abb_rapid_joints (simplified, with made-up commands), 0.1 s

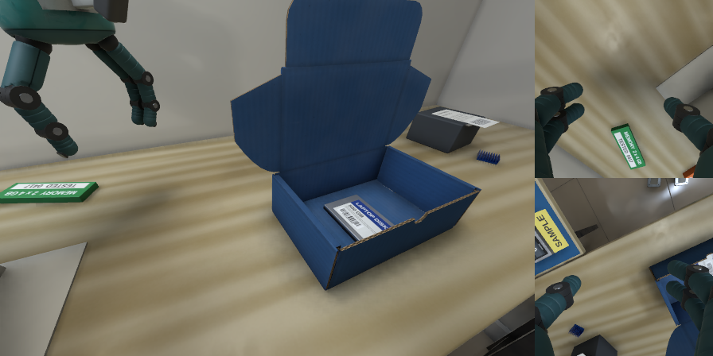R joints 83 100 -69 126 103 -82 -44, 349 -348 999, 0 1 -100, 1 100 1, 88, tips 0 -53 146, 12 52 147, -12 52 147. L joints 106 66 -97 108 102 -71 38, 444 195 952, -1 -1 -100, -93 37 1, 81, tips 0 50 145, 12 -49 146, -12 -49 146. Torso joints 476. Base. Head 0 34. Camera 196 0 1046, 82 0 -57, 0 -100 0
T_ROB_R: MoveAbsJ [82.5,99.9,-69.0,125.8,102.6,-81.9,-44.4], v10, fine, tool0;
T_ROB_R: g_MoveTo 87.6;
T_ROB_R: Set_thumb [0.0,-53.0,145.5];
T_ROB_R: Set_index [11.5,51.5,147.0];
T_ROB_R: Set_middle [-11.5,51.8,146.9];
T_ROB_L: MoveAbsJ [106.1,65.9,-97.3,108.0,102.4,-71.3,38.1], v10, fine, tool0;
T_ROB_L: g_MoveTo 81.3;
T_ROB_L: Set_thumb [0.0,49.7,145.1];
T_ROB_L: Set_index [11.5,-48.7,146.4];
T_ROB_L: Set_middle [-11.5,-48.8,146.2];
Set_torso [475.5];
Set_base [0.0,0.0,0.0];
Set_head [0.1,34.5];

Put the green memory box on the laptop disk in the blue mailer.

T_ROB_R: g_MoveTo 87.8;
T_ROB_R: Set_thumb [0.0,-53.1,145.4];
T_ROB_R: Set_index [11.5,51.9,146.9];
T_ROB_R: Set_middle [-11.5,51.8,146.8];
T_ROB_L: MoveAbsJ [103.4,68.8,-97.6,102.6,102.0,-71.1,35.5], v300, fine, tool0;
T_ROB_L: Set_thumb [0.0,49.6,145.2];
T_ROB_L: Set_index [11.5,-48.5,146.3];
T_ROB_L: Set_middle [-11.5,-48.6,146.1];
Set_base [0.0,-0.2,0.0];
Set_head [0.2,34.4];
